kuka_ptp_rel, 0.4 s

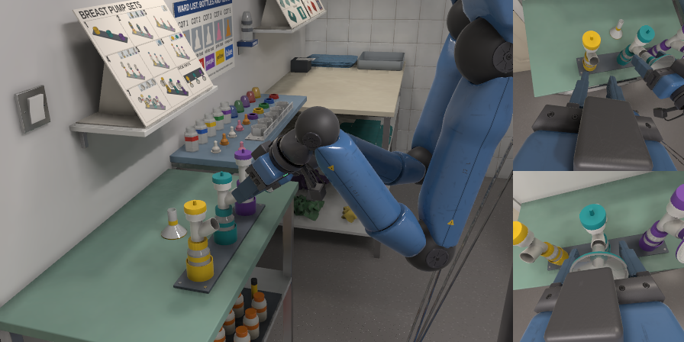R joints -46 12 106 -37 -77 41, 548 79 979, 82 0 -57, 0 -100 0, 73. L joints 20 5 140 28 -105 -23, 492 256 1056, 67 -24 -71, -34 -94 0, 36. Torso joints 671. Base. Camera 190 1126 1485, 28 -88 -39, -95 -30 -2

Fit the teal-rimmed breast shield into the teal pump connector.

R: PTP_REL {A1 0.29, A2 0.20, A3 -0.70, A4 0.11, A5 0.56, A6 0.11}
R: GRIP(68.0)
